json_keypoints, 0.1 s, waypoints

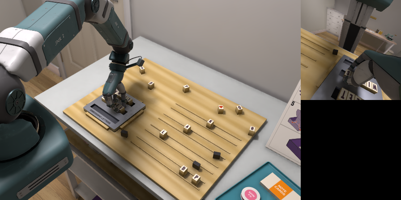R 475 152 847, 0 -35 -94, -100 1 0, 10, tips 16 27 125, 15 61 125, 6 44 71. Base. Camera -41 -484 1627, 54 50 -68, 67 -74 -1
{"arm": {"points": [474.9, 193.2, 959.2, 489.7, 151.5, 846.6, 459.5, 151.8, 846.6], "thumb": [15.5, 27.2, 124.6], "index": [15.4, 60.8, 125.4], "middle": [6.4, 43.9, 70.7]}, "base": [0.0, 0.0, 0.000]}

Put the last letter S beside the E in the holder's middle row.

{"arm": {"points": [474.7, 192.5, 959.4, 489.5, 151.6, 846.6, 460.7, 152.0, 846.4], "middle": [6.3, 43.7, 71.0]}, "base": [0.0, 0.0, -0.001]}
